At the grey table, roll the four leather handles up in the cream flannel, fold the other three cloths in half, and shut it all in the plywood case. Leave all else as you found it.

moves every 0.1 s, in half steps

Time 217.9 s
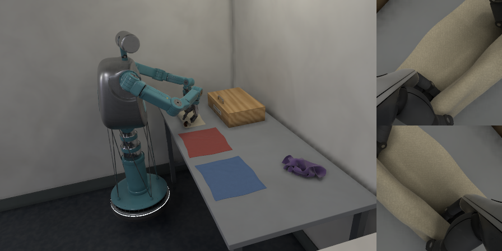C526 R473731745422558477556581516015t515531625i521562626m504560626e461681688 L462731790422558478444419484018t515471625i521437626m504437626e425673838

R502498501496500515500t500502500m500499500e512480517 L502500501496500515500t500499500m500501500
R502500501498500509500 L500500500497500510500t500498500m500501500
Ri500499500m500498500 Li500501500m500501500
Ri500498500 Li500502500
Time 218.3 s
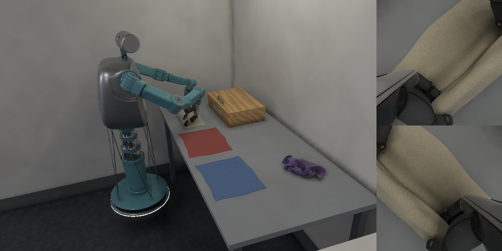C526 R474731745419553477551585515012t515533625i521561626m504558626e462679690 L462731790418553477449415486016t515469625i521438626m504438626e426673835

R500500500500500500500t500501500 Lm500502500
Rt500502499m500499499 Lt500499500
Ri500498499
Rm500499500 Lt500498499i500502499
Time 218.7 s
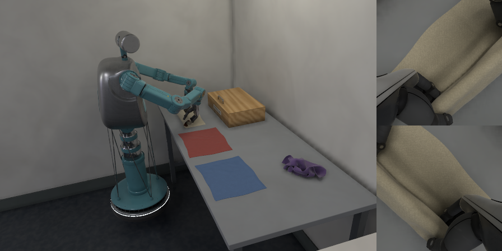C526 R474731745419553477551585515009t515534624i521559625m504557625e462679690 L462731790418553477449415486014t515468625i521440626m504440626e426673835

Lm500501499
hold
Li500501500m500501500
hold
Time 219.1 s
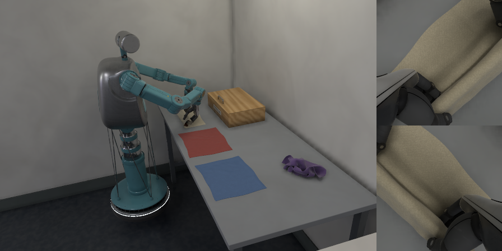C526 R474731745419553477551585515008t515535624i521559625m504556626e462679690 L462731790418553477449415486011t516467624i521441625m504441625e426673835

hold
hold
R500500500499500504500 L500500500498500503500
R500500500497500508500 L500500500497500508500
